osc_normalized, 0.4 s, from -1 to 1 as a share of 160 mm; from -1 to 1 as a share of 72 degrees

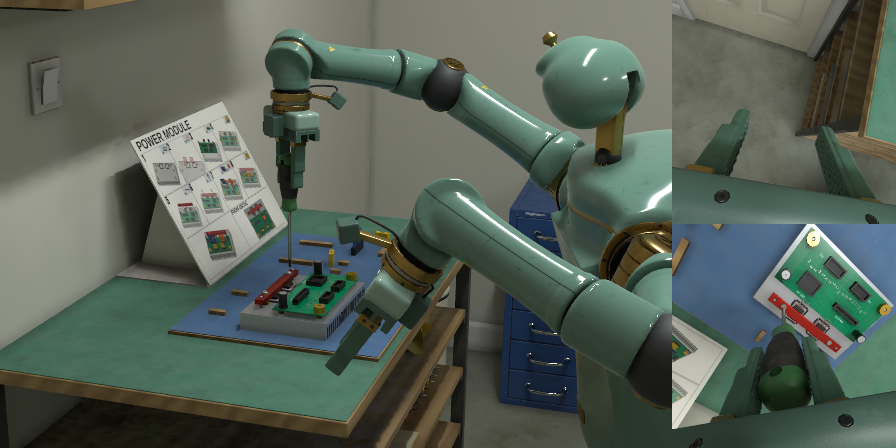R 627 -294 227, 1 2 -100, -58 81 1, 33. L 516 348 182, 54 -11 -83, -21 -98 -1, 60. Camera 491 1568 702, 3 -96 -29, -100 -3 1

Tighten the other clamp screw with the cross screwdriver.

[0.018, 0.005, -0.006, 0.001, -0.001, 0.648, 0.51, 0.000, 0.001, 0.000, 0.000, 0.000, 0.000, -0.10]
